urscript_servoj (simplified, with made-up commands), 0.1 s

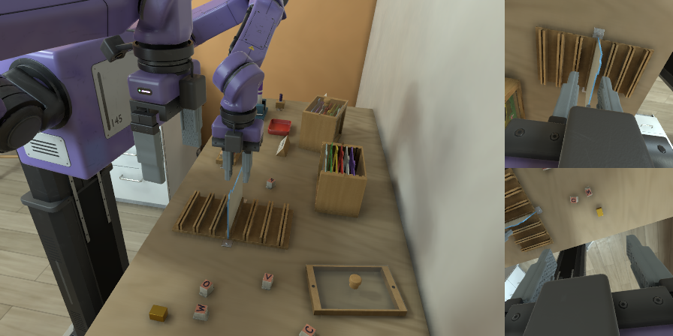R joints 152 61 59 124 -14 -118 97, 361 -225 340, 0 0 -100, 0 -100 0, 94. L joints 120 17 68 113 -43 -82 28, 373 -6 177, 0 1 -100, -99 -15 0, 28. Torso joints 745. Base. Camera 597 -599 593, -26 80 -53, 94 33 4
right: servoj([2.6475, 1.0720, 1.0298, 2.1679, -0.2457, -2.0681, 1.6911])
right: rq_move(0)
left: servoj([2.1031, 0.3023, 1.1819, 1.9751, -0.7542, -1.4293, 0.4832])
left: rq_move(180)
set_torso([0.745])
set_base([0.000, 0.000, 0.0000])

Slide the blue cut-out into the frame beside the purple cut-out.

right: servoj([2.6463, 1.0712, 1.0302, 2.1678, -0.2467, -2.0664, 1.6905])
left: servoj([2.1111, 0.2652, 1.1945, 1.9792, -0.7446, -1.4124, 0.5118])
